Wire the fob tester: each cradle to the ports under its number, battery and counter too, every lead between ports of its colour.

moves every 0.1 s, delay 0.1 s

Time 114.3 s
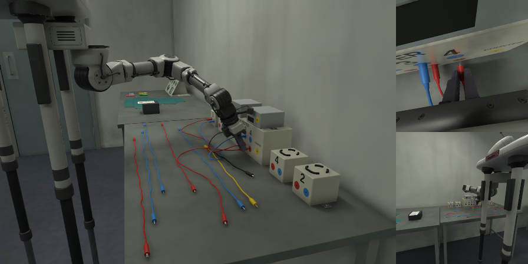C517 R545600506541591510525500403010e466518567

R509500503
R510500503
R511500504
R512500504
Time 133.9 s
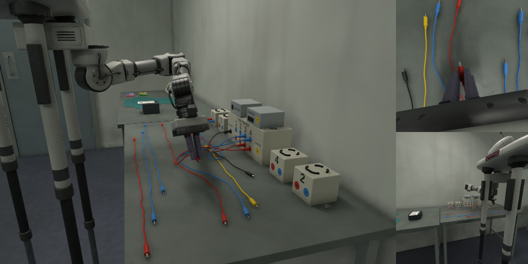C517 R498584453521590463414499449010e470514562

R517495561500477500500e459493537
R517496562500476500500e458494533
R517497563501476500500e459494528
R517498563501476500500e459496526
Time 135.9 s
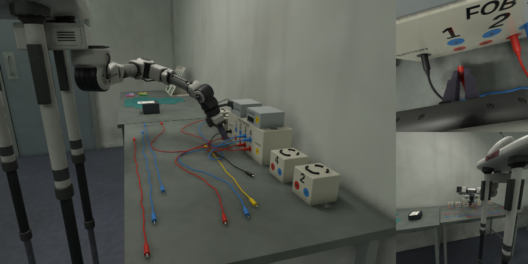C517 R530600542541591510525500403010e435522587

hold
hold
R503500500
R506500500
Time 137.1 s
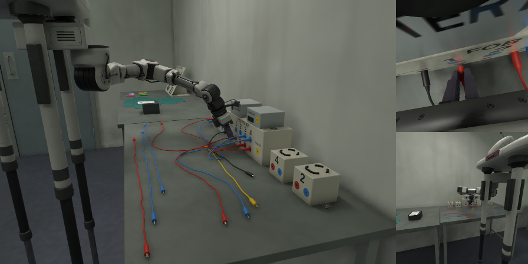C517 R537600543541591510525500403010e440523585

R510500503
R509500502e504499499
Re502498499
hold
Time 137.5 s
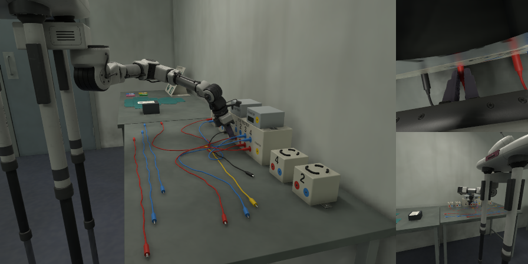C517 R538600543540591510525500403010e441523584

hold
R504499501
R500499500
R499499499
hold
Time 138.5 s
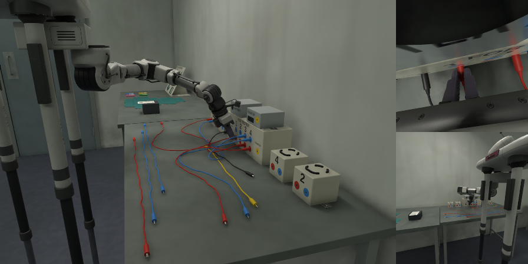C517 R538600543542590510525500403018e441523585

hold
hold
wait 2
R497497499
R493492498500499500500
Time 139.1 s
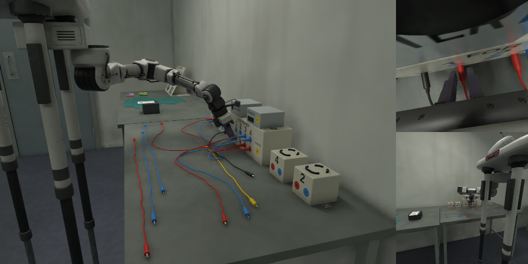C517 R538599542542590510525500403020e440522585

R486484497500497500500
R480479497500495500500e488484504
R475476500500493500500e482481506
R470476505500491500500e478482506
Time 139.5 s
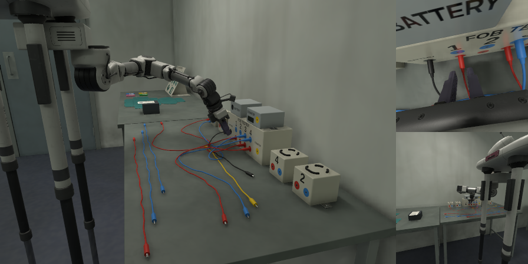C517 R530591542541590513531500405020e435517587

R467479516500489500500e471483507
R464485528500486500500
R462491538500483501500
R461495545500481501500e457494506
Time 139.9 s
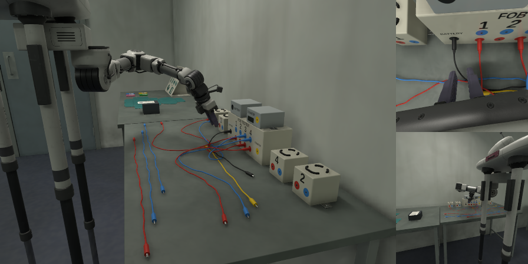C517 R516584550539590520547500412020e424512589

R460496549500480500500e455492503
R460496550500480500500e454492501
R459497549500480501500e455494499
R460497549500480501500e457495497
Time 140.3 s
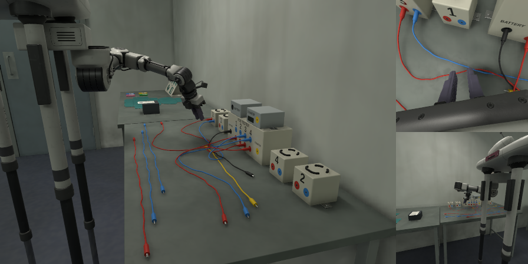C517 R500582571531590530571500429020e404509591

R460498549500480500500e458497495
R460499550500480500500e463496493
R459501549500480501500e465499493
R459502549500481501500e468499492
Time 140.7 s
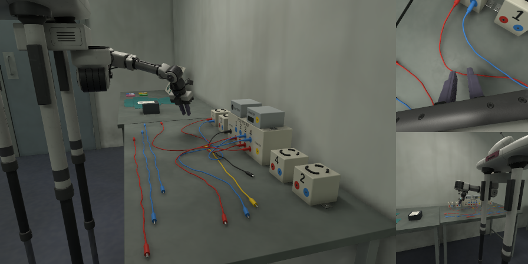C517 R480582595518591538590500457020e383508589

R459503549500481500500e472499491
R460503548500480500500e475501492
R460503548500480500500e480504493
R460504548500480500500e484503494
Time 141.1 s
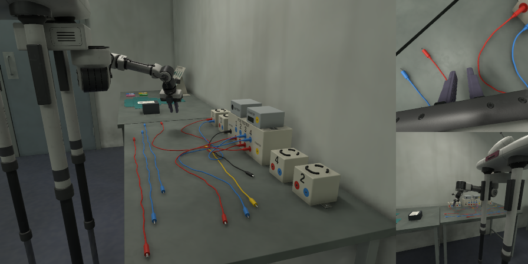C517 R465583614508591541598500481020e374508586

R462506545500481500500e487503495
R465509540501482500500e491506497
R473515531501484500500e499511501
R481520522500485500500e502513503
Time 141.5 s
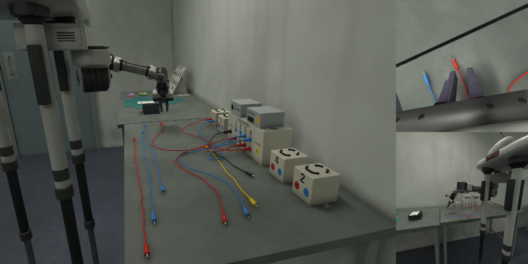C517 R450586632496591542600500509020e367510584

R490522513500489500500e507515505
R496523505500492501500e508513505
R499518501500494500500
R501512499
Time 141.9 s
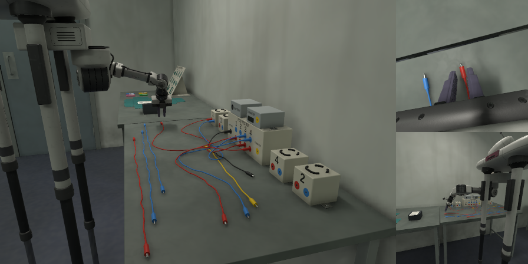C517 R446596637489591541597501524020e369515585

R500506500501499500500
R500502500
hold
hold
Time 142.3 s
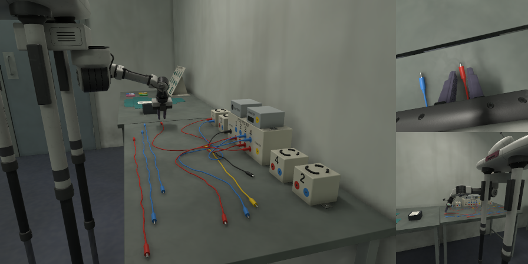C517 R446598637489590541597500526020e370518586

R500503500500499500500
R500507500
R499512501499499500500
R499515501499499500500
R499514500500499500500
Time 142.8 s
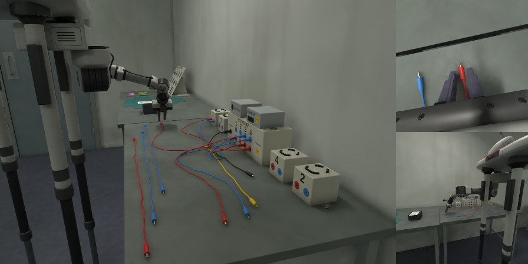C517 R445602637488591540596500527020e371521586

R500512500
R500508500
R500505500e501499502
R500503500
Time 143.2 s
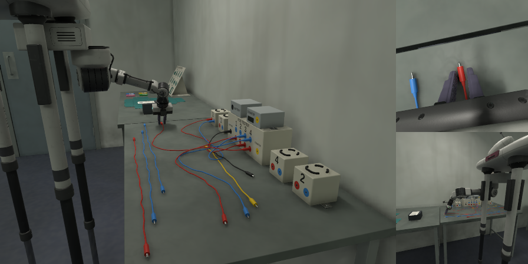C517 R445606637488591540596500528020e371523587

hold
hold
R500502500500500500480
hold
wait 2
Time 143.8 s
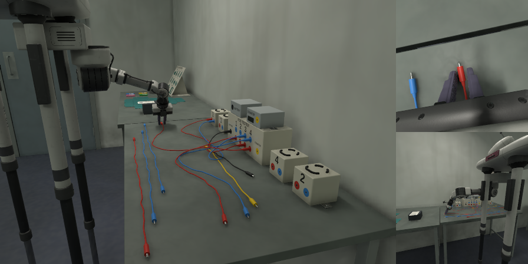C517 R445606637488590541596500528017e372522587

hold
hold
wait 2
R500496500
R501489500499502500500
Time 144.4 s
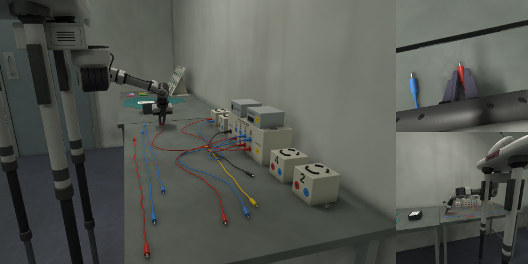C517 R445606637488591541596500528010e371522587

R501478500500503500500
R501470499500504500500
R504464498500507500500e495478496
R508464495500510500500e497477496
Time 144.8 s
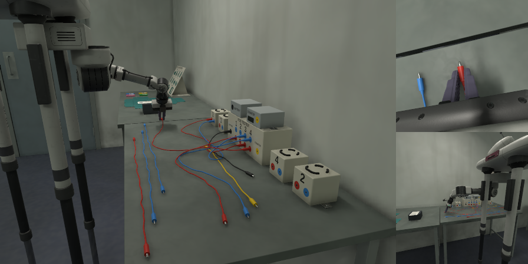C517 R446596637490591541597500523010e369515585

R517470489500514500500e499481497
R526477484500518500500e502487499
R535486479500522500500e507493502
R541492475499525500500e511496504
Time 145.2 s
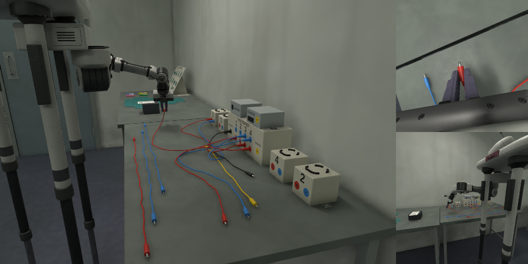C517 R454584631500591542600500500010e370509585

R544495473499527500500e514499505
R544495473500528500500e514500505
R544497472500528500500e517502506
R544500471500527500500e519504507
